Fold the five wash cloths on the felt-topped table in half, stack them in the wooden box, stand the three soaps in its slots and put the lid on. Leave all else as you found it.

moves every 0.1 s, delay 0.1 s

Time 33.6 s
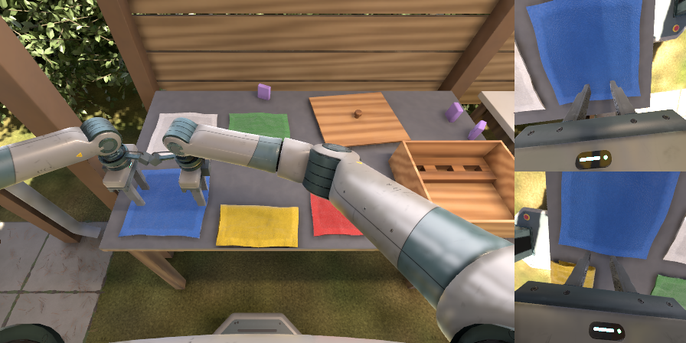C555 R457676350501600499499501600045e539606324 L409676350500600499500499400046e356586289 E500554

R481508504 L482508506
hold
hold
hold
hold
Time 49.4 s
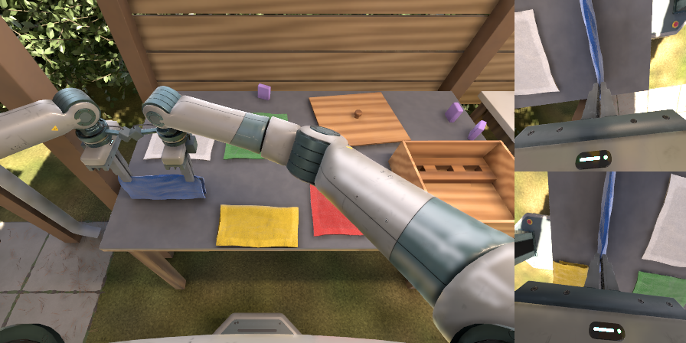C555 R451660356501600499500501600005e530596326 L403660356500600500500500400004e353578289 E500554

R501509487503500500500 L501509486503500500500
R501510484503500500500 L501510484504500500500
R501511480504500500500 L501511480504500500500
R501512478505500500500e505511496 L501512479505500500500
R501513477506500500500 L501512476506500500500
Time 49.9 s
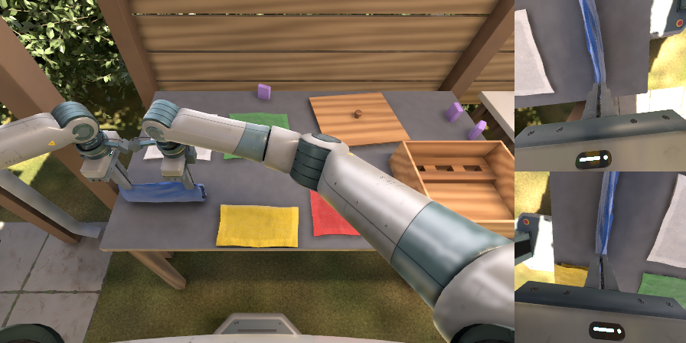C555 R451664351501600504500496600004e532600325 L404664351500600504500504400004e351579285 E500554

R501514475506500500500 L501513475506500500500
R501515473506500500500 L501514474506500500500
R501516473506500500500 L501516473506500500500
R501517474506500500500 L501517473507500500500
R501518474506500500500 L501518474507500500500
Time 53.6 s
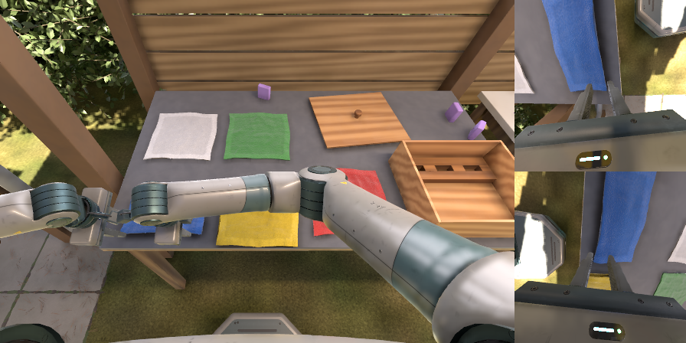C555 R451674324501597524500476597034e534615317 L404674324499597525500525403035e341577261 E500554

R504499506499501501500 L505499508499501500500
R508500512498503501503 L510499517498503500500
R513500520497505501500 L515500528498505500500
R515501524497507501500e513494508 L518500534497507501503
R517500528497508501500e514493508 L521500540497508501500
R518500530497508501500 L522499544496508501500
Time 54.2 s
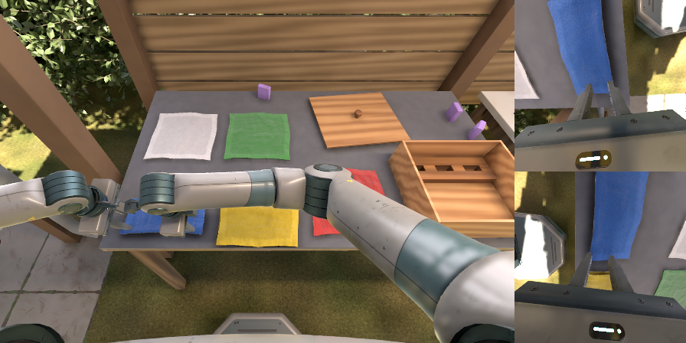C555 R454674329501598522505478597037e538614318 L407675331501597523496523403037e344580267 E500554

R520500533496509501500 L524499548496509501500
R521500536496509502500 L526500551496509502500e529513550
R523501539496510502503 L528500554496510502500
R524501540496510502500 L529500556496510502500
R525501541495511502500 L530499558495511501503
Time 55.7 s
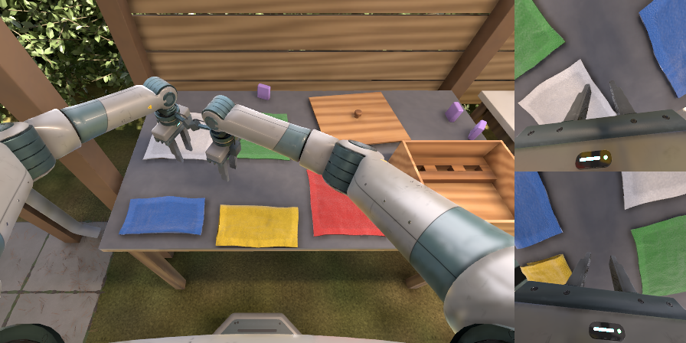C555 R478676374500600503544498590043e550605326 L437676394501600502456503410044e392589322 E500554

R513500521498506501500 L515499530499506501500
R509499514 L511499520499504501500
hold
L503498503
hold
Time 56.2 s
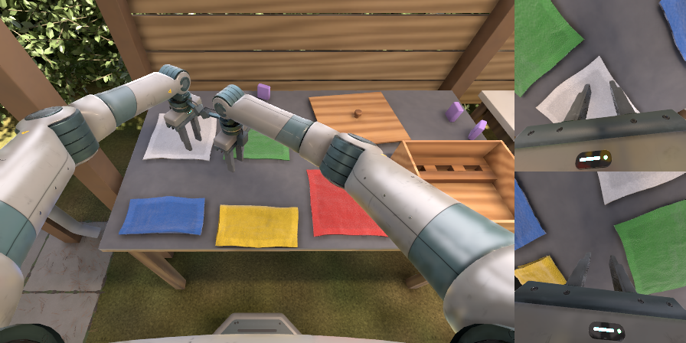C555 R482677382499600499551501586043e548602327 L442677405500600499449500414044e409588329 E500554

hold
hold
B502498502
B506493507
B513485516
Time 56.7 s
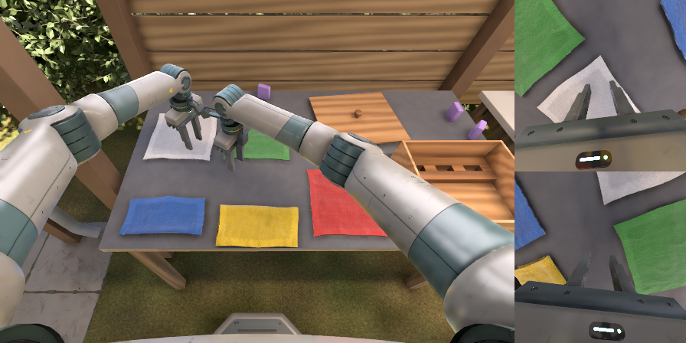C555 R483677382500600500551500586043e548602327 L443677406500600500449500414044e410587330 E500554

B521477525
B529470534
B535463541
B540458547
B545455551
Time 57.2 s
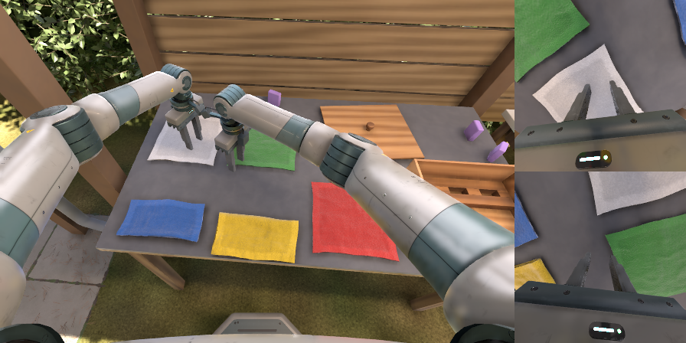C555 R483677382500600500551500586043e549602328 L443677407500600500449500414044e411588331 E500554

B548452554
B549450557
B549450558
B549451556
B547453553
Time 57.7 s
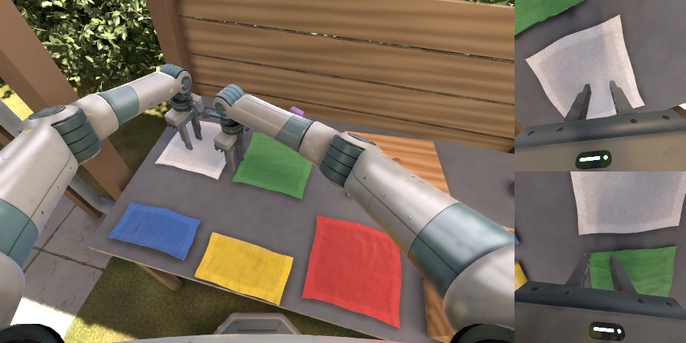C555 R482677382499600500551501586043e548602327 L442677406500600500449500414044e409587330 E500554

B543456550
B538461545
R500498498 B533466539
B526472532
B519479524
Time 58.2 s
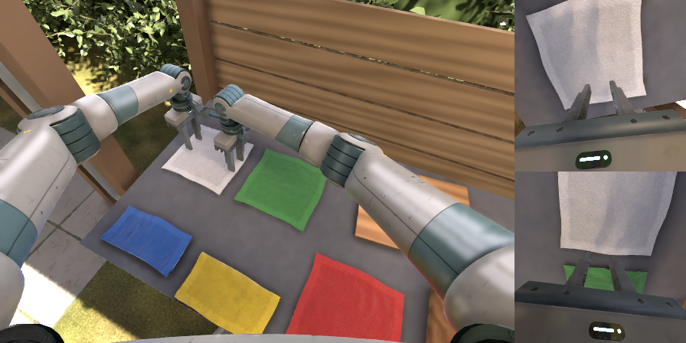C555 R482677381499600500551501586043e548602326 L442677405500600500449500414044e409587329 E500554

B512487514
hold
hold
hold
hold
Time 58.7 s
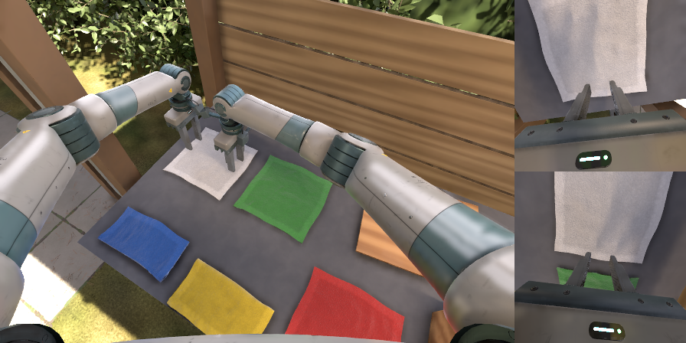C555 R482677381499600500551501586043e548602327 L442677405500600500449500414044e409587329 E500554

hold
hold
L501499499
hold
hold
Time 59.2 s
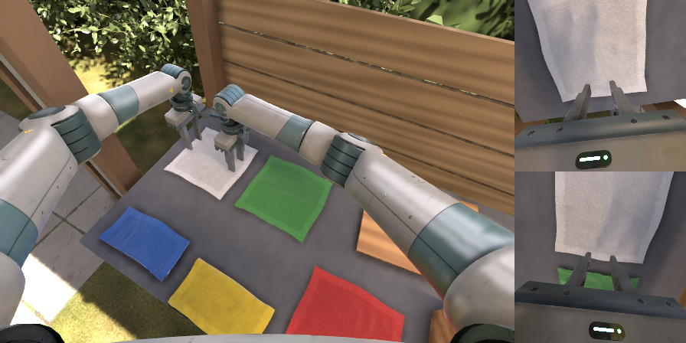C555 R483677382500600500551501586043e548602327 L443677406500600500449500414044e410587330 E500554

R499503500 L498502500
R498507503 L496507502
R496513505500499500500 L494512503500499500500
R495516506 L493515503
R495518504501498500500 L494517503501498500500
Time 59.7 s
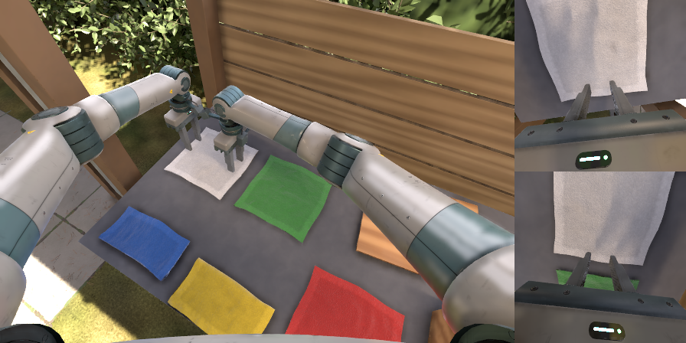C555 R482679383500600500551501586043e546602327 L441679407500600499449500414044e411588330 E500554

R497518502 L496518501
R500517500 L498518500
R501514500 L499515499
R501509499500500500500 L500509498
L501504498
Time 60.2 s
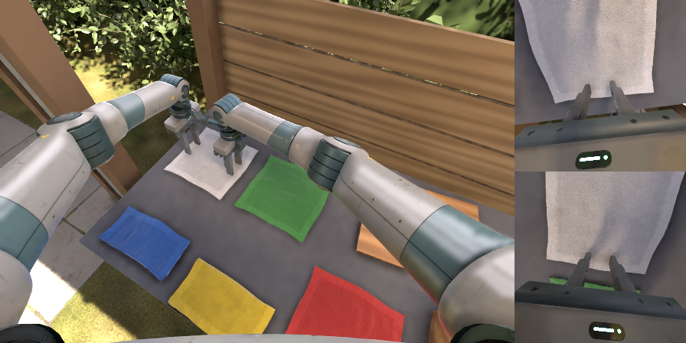C555 R480686384500600500549500587043e541604325 L439686408501600500451500413044e415591330 E500554

hold
hold
hold
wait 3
R501499498 L501497497
hold
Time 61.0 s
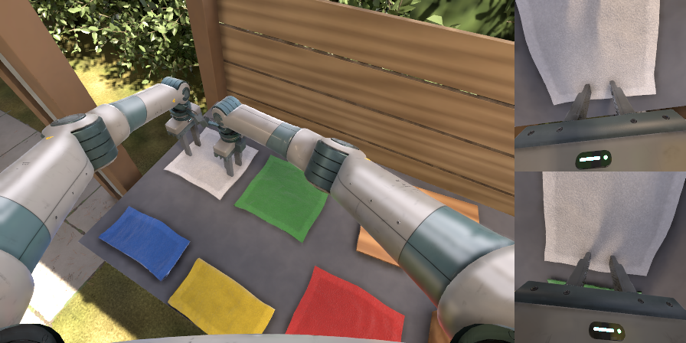C555 R480687384500600500549500587043e540604325 L439688408500600500451500413044e416592330 E500554

hold
hold
hold
L501499499
R501500498 L501500499
R501502498 L501502498
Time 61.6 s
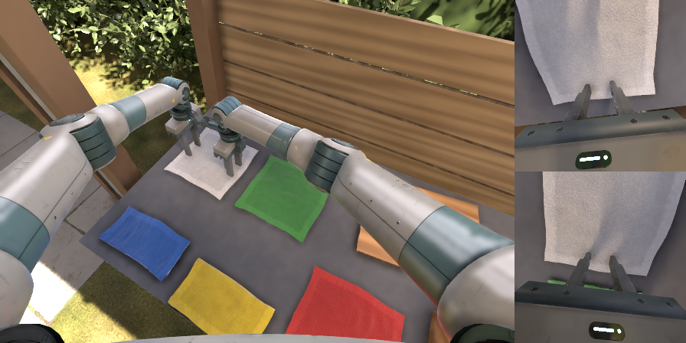C555 R480687384500600500549500587043e540604325 L439687408500600500451500413044e416592330 E500554

R501503498 L501502498
R501503499 L500503498
R501503499 L500503498
R501502498500500500495 L500503497500500500494
hold
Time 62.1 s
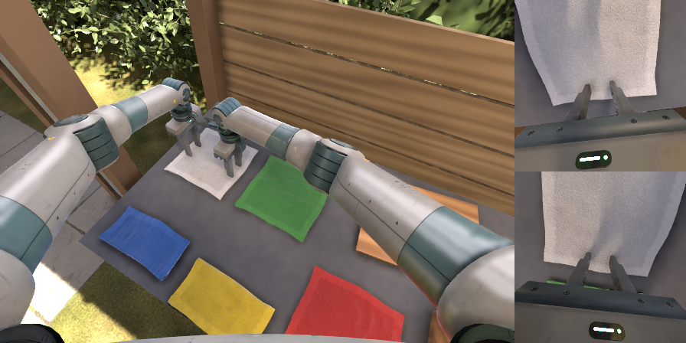C555 R480688385500600500549500587043e539604325 L439688408500600500451501413044e417593330 E500554

L500502497
hold
R500502498500500500493 L500502497500500501493
hold
hold
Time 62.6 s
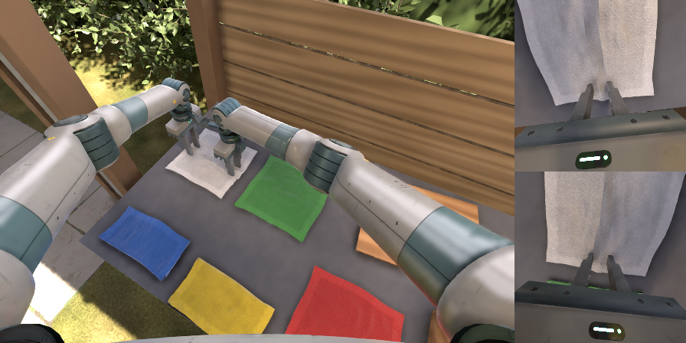C555 R480688385500600500549500587032e539604325 L439688408500600500450501413032e417593330 E500554

L500501497
R500502497500500500493 L500502496499500500494
R500501497
L500502496500500500497
R500502497
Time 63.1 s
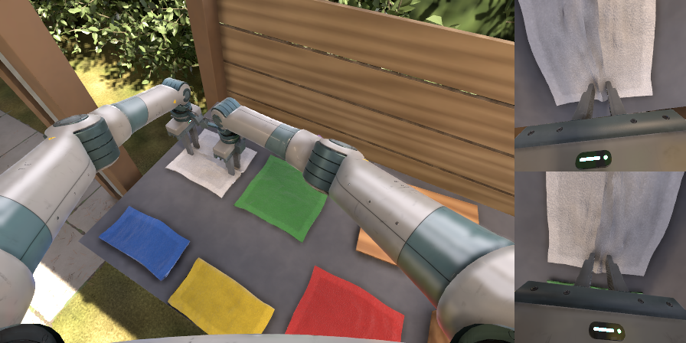C555 R480688385500600501549499587026e539604325 L439688408500600500450500413024e417593330 E500554

R500502497499500500494 L500502496500500500495
hold
R500501497500500500497
hold
R500502497500500501496 L500501496499500500493
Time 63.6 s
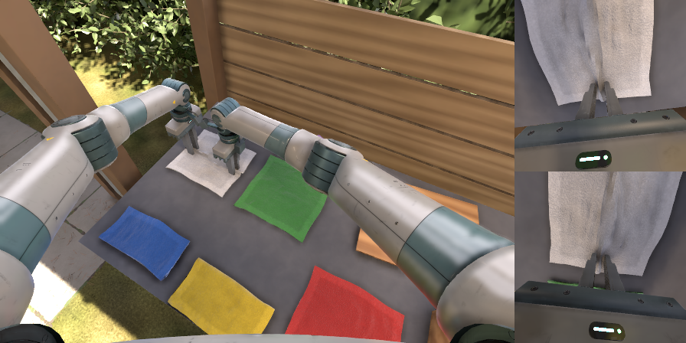C555 R480688384500600500549499587017e539604325 L439688408500600501450501413019e416593330 E500554

L499502496
R500502497499500500497 L499502496
hold
R500501497500500500497 L499502496500499500496
hold
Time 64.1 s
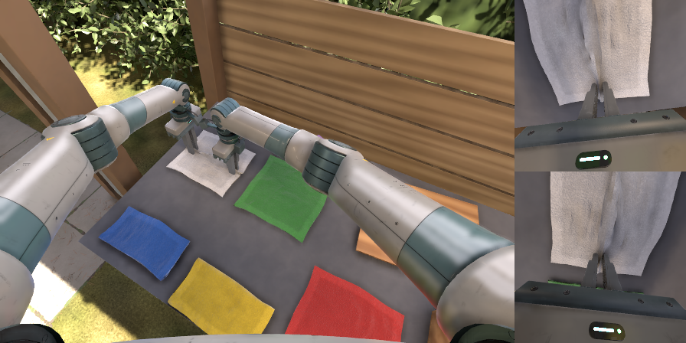C555 R479688384500600500549500587008e539604325 L439688408500600500450500413008e416593330 E500554

R500502497500500500497 L499502496500500500497
hold
hold
L500502495
hold
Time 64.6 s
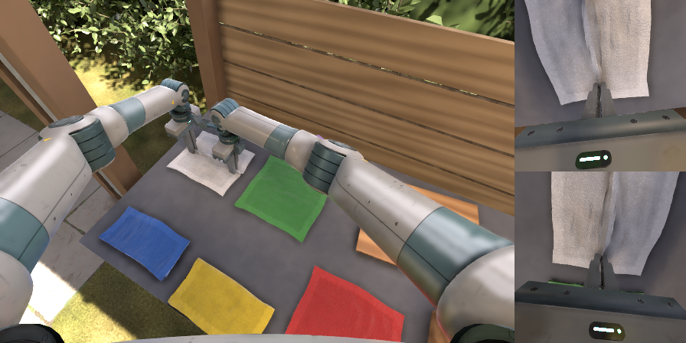C555 R479688384501600500549499587005e539604325 L439688407501600501450501413005e415593329 E500554

R500501497500500501490 L499502495499500501490
hold
R500502497 L500503496
hold
L500502496
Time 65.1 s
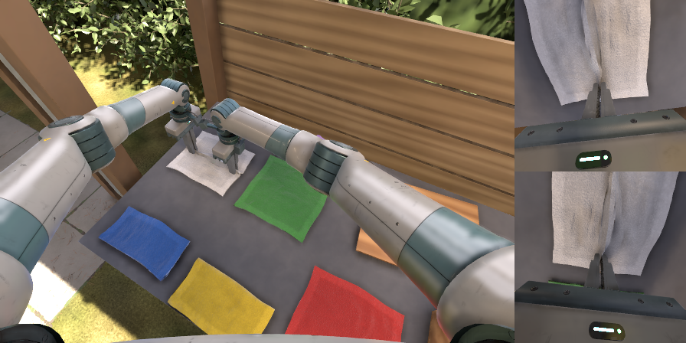C555 R479688384500600501549499587004e539605325 L439688407500600500450500413004e415593329 E500554

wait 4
R500496497 L499497496
R500490497 L499491496
R500483498 L499484496
R501476499 L500476498
R502472499 L501471498
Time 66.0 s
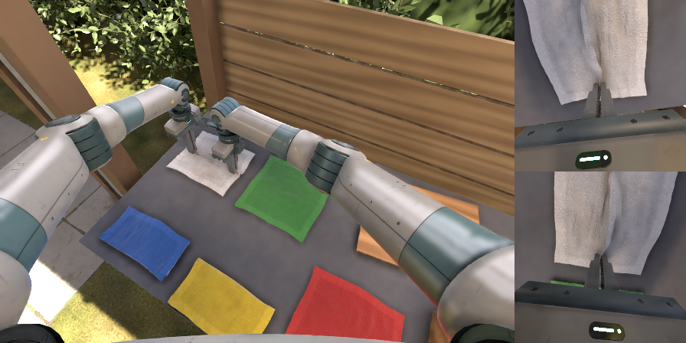C555 R479686383500600500550500587004e541604325 L439687406500600500450500413004e413592329 E500554

R502469499499500500500 L502468498
R502467499 L502467498
R501466500 L501466498
R501466499 L501466499
R501467499 L500466499500499500500
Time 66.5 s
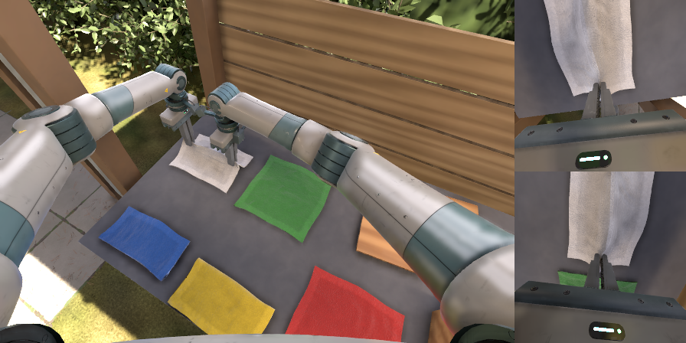C555 R479675383500600500549500587004e544601327 L439675406500600500450500413004e407586329 E500554

R502469499 L500468499
R502471499 L501470499
R502475499 L501475498
R501479499 L501479498
R501485499 L501485498
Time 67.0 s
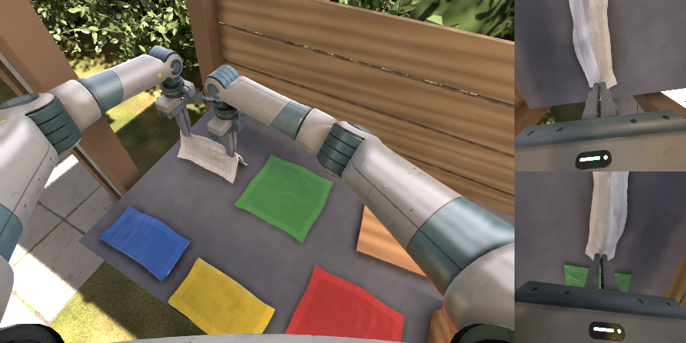C555 R480663384500600500550500587004e546597330 L439663406500600500451500413004e403581330 E500554

R501492498500499500500 L501492498
R500500496 L499500496
R498506493501499499500 L498505493501500499500
R495510489502500499500 L495509489502500498500
R493511486503500498500 L494511486503500498500
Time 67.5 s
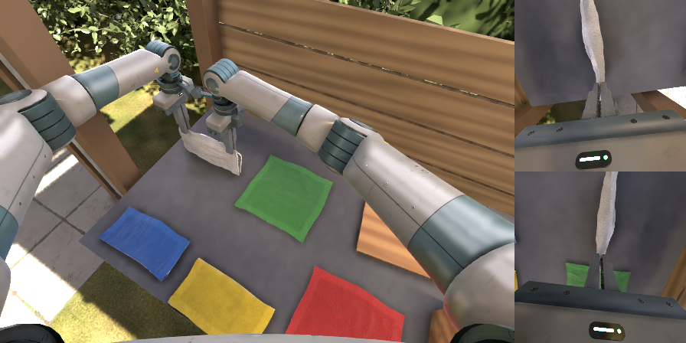C555 R479660383500600500549500587004e546596330 L438661406500600500451500413004e401579329 E500554

R491511483504500498500 L491511483504500498500
R491511481505500498500e497509495 L491511481505500497500
R490512478505500497500e497510494 L490512479505500497500
R490513478505500497500 L489513478505500497500
R489515477505500497500 L489515477505500497500
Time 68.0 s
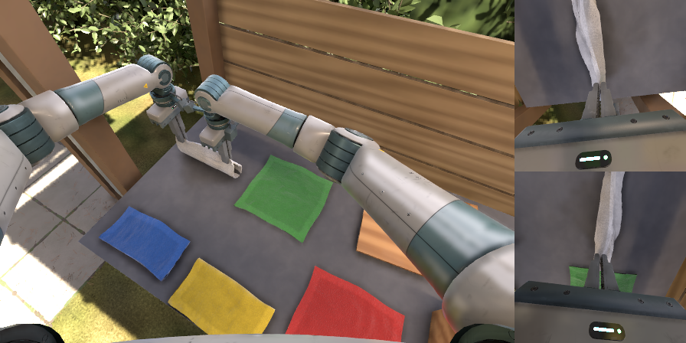C555 R476665377503600505549494587004e546600328 L435666400503600505451506413004e391583323 E500554

R489516477505500497500 L488516477506500497500
R489517477506500497500 L489517477506500496500
R489517477506500497500 L489517477506500496500
R489518478506500497500 L490517478505500497500
R490519479505500497500 L490518479505500497500
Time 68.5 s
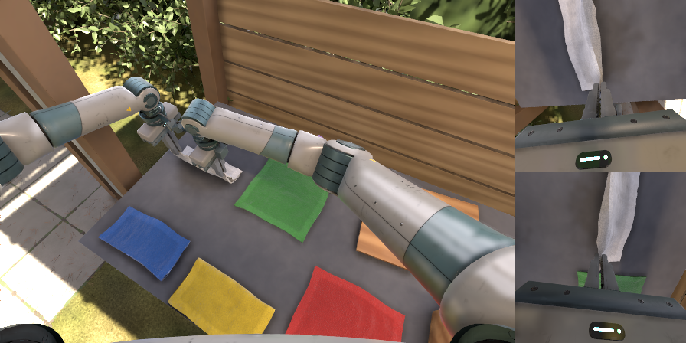C555 R471672368507599512548486586004e544606325 L430672391507599513451515414004e379587313 E500554

R491519481505500497500 L491519481504500497500
R492519483504500498500 L492519483504500497500
R493519485504500498500 L493519485504500498500
R495518488 L494517488
R496517490502500499500 L496516490503500499500
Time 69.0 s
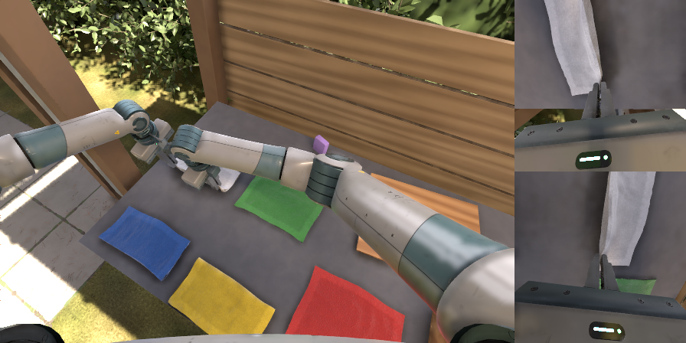C555 R467680362511598519548478585004e540611321 L427680384511598519452522415004e371591305 E500554

R498514493502500499500 L497514493
R499509495 L499510494
hold
hold
hold
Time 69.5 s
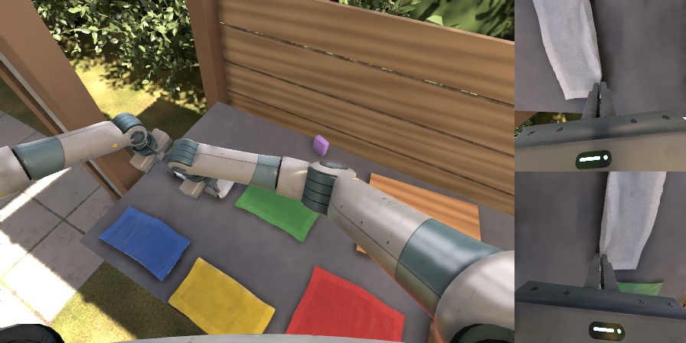C555 R466685359512597521548476585004e538614318 L425686382512597521452524415004e370593302 E500554

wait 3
L500499500
hold
hold
L501499500
hold
hold
R499499496500500500516 L499499496500500500516
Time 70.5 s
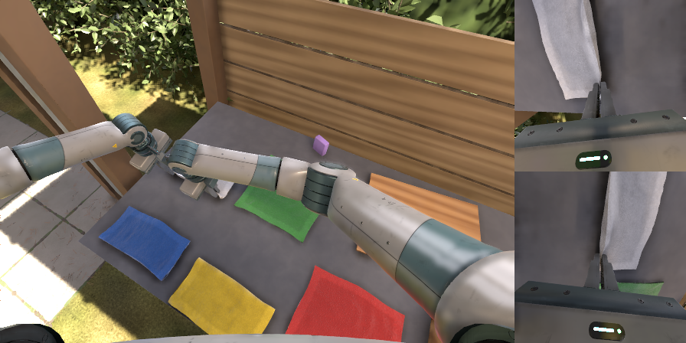C555 R466685359512597521548476585004e538614318 L425686382512597521452524415004e370593302 E500554

R497498493500500500531 L497498493500500500531
R496498491 L496498490
R496497490 L496497490
R497497492 L497497492
R499495495 L499495496
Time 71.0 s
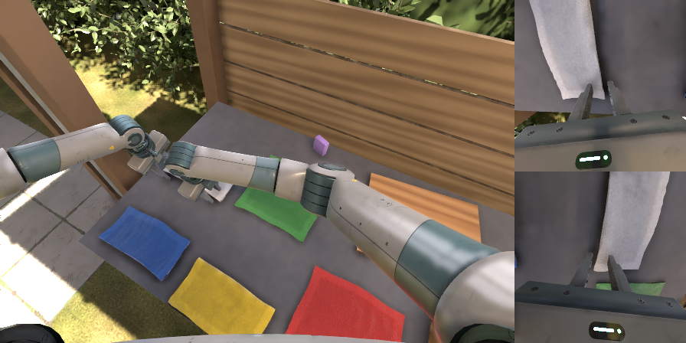C555 R465685357512597521548476585035e538614318 L424686380512597521452524415035e368593300 E500554

R500491498 L500490498
R501485499 L501485499
R501480500 L501480499
R501477499 L501477499
R501476499 L501475499
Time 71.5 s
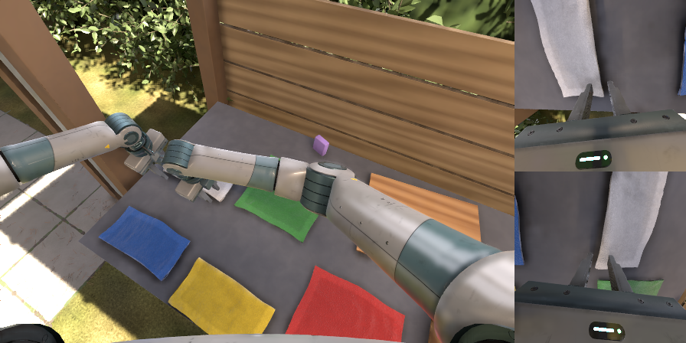C555 R464682356512597521548476585035e538613318 L423682379512597521452524415035e366591299 E500554

R501477499e500489508 L501476499
R501483499 L501483499
L501490499
R501496499
hold
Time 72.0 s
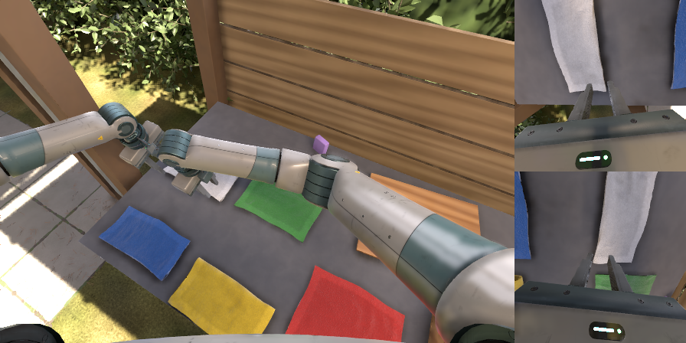C555 R464674356512597521548476585035e538610321 L423674379512597521452524415035e364588299 E500554

hold
hold
R511497499500500501500 L511497499
R522495499499500501503 L522495499499500501503
R534494499498500502500 L534493499498500502500
R542494499497500502500 L542493499497500502500
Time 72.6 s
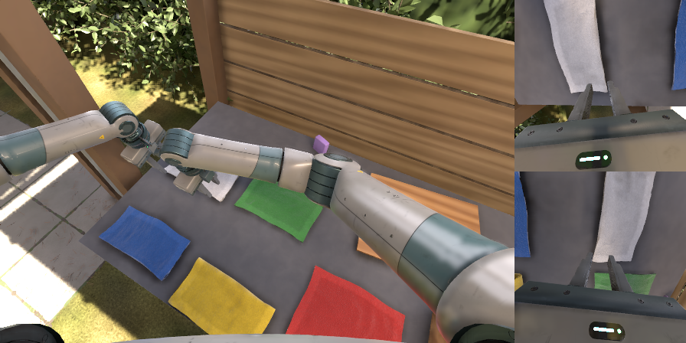C555 R467673356512597521548476585038e542610321 L426674379512597521453524415039e366588301 E500554

R548495499496500502500 L548493499496500502500
R552495498496500502503 L552494498496500502503
R556496497495500502500 L556495498496500503500
R560497496495500503503 L560496496496500503503
R563497496495500503500 L563497495495500503500
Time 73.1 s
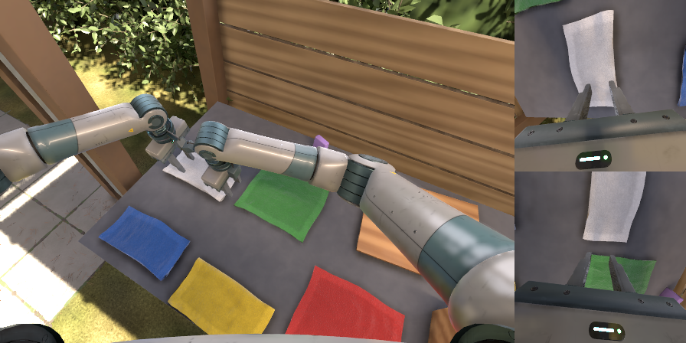C555 R484672356509598516548482586041e560612322 L443672379509598516452518414041e376590310 E500554

R565498495495500503500e564498492 L565497494495500503500
R565499493495500503500 L566498494495500503500
R565501492495500502500 L566500493495500503500
R564503491495500502500 L565503492496500503500
R563506491495500502500 L563505491496500503500
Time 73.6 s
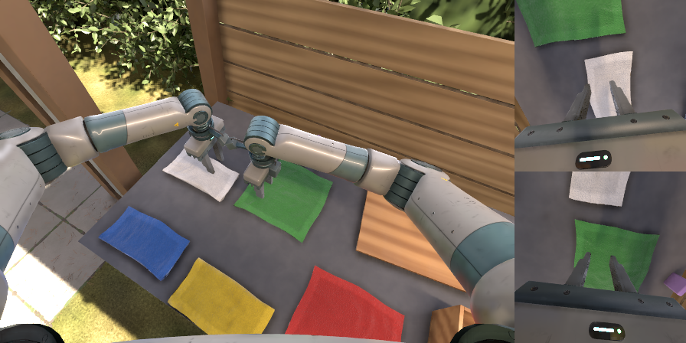C555 R509671354504599509549490587044e585613318 L468672377505599509451510413044e396593322 E500554

R560508491496500502500 L560508491496500502500
R556511490496500502500 L556510491496500502500
R551512490496500502500 L551511491497500502500
R546512490 L546511491497500502500
R541511491497500501500 L541511492
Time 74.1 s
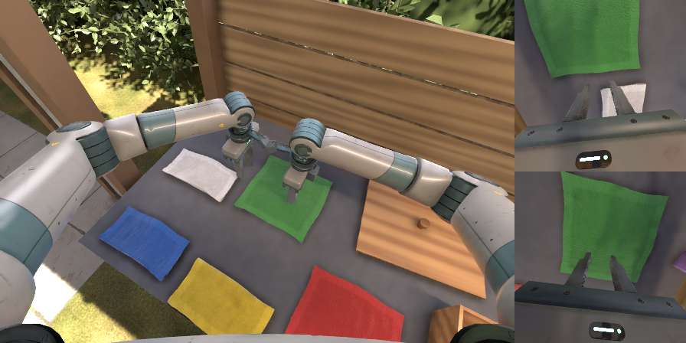C555 R532675350501600503549496587044e606612309 L492675374502600503451503413044e418596329 E500554

R534509492498500501500 L534510493498500501500
R523506494 L523507495
hold
hold
hold
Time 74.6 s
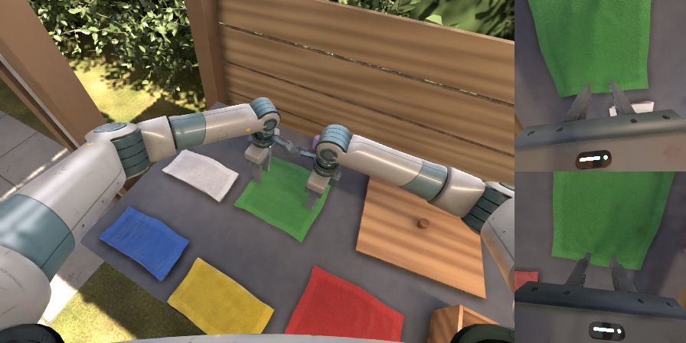C555 R545679348500600501549500587044e617611303 L504679372500600500451500413044e431598330 E500554

hold
hold
hold
R498499500
L498499499
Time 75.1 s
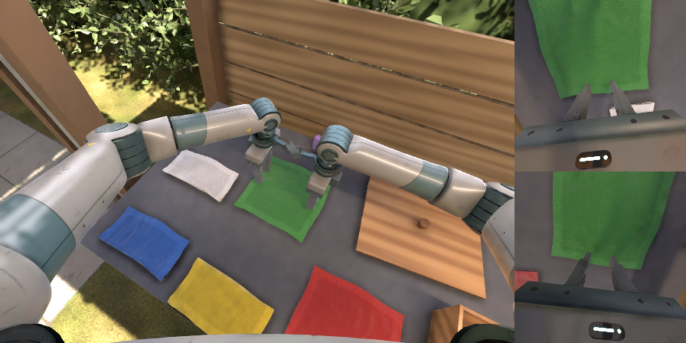C555 R545679348500600501549500587044e617611302 L505679372500600500451500413044e431598330 E500554

hold
hold
hold
hold
R499504499 L499503498
R499509499 L499508497
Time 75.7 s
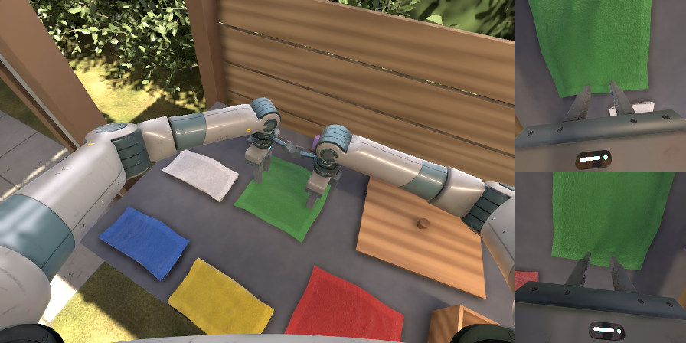C555 R545679348500600501549500587044e617611303 L504679372500600500451500413044e431598330 E500554

R499515499 L498515497
R500518500 L498518498
R500518500 L499518498
R500516499 L499516499
R499511499 L499511498
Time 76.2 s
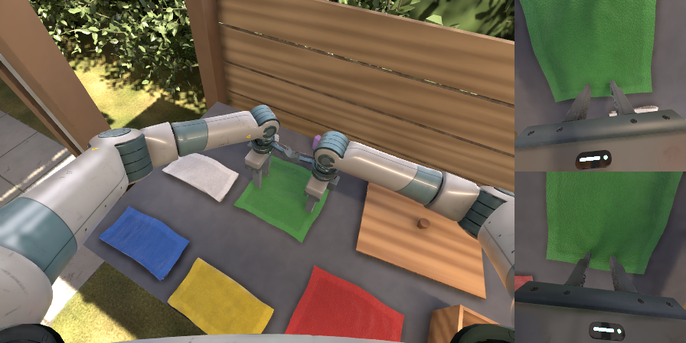C555 R545685348500600500549500587044e616613302 L504685371500600500451500413044e432600329 E500554

hold
L499501499
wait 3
L499499499
R500500499 L499501499
R500501499 L499502499
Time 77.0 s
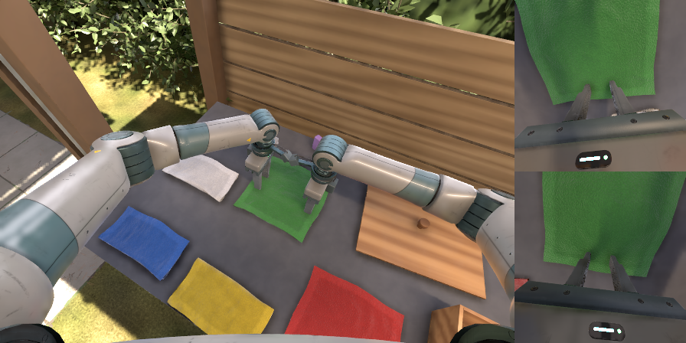C555 R545688348500600501549500587044e615614301 L504687371500600500451500413044e432602328 E500554

R500503499 L499503499
R499503499 L500503499
L499503499
R499502499500500500494 L499503499500501500494
L499502498
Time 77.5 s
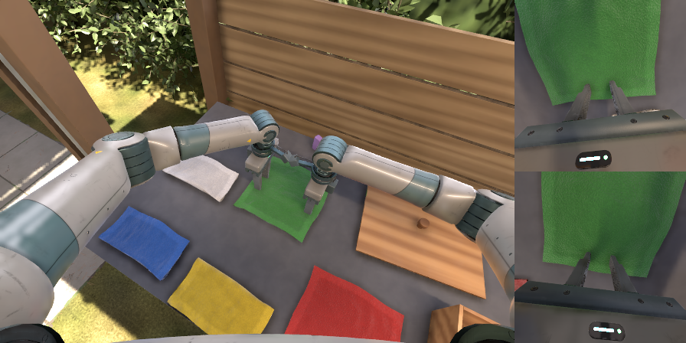C555 R545688349500600501549499587044e615614301 L504688372500600500451500413044e433602328 E500554

R499502498
L499502498500500500500
R499501498500500500493 L499502498500500500494
hold
R499502498 L499502498500500500497
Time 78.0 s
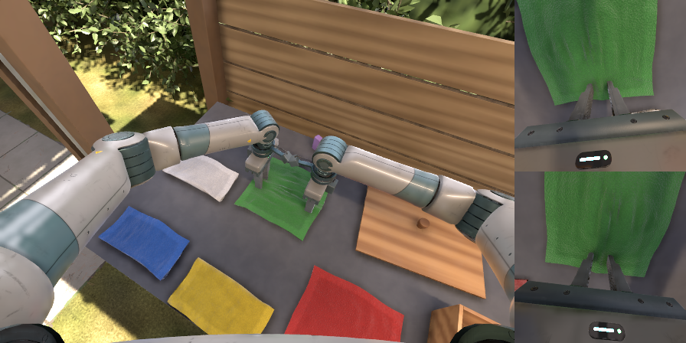C555 R545688349500600501549499587032e615614301 L504688372500600500451500413033e433602328 E500554

hold
R498502498499500500494 L499502498500500500495
L498502497
R498501498499500500497
hold
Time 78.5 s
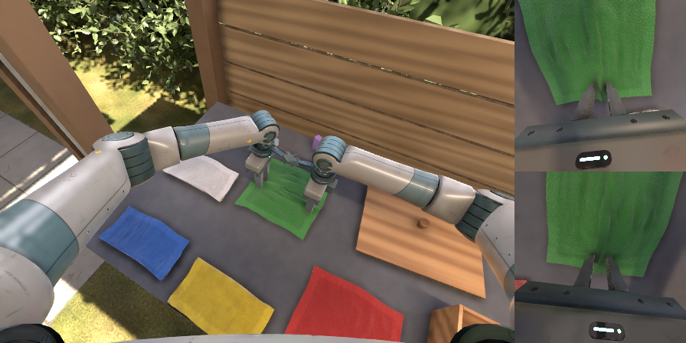C555 R545688349500600500549500587027e615614301 L504688371500600501451501413026e433602328 E500554

R498501498500500500495 L498503497499500500494
R498502497
L499502497499500500497
hold
R498501497500500500493 L499502498500500500495
